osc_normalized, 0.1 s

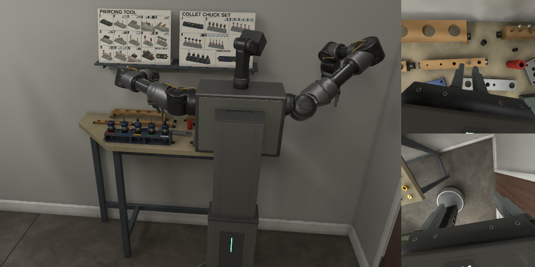R 453 -443 289, 0 0 -100, 0 -100 0, 110. L 639 458 110, 41 -11 -91, -25 -97 0, 20. Base. Camera -1379 35 1032, 88 8 -46, 10 -100 1

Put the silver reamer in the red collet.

[0.000, 0.000, 0.000, 0.000, 0.000, 0.000, -1.00, 0.012, -0.006, -0.026, 0.000, 0.000, 0.000, 0.64, 0.000, 0.000, 0.000]
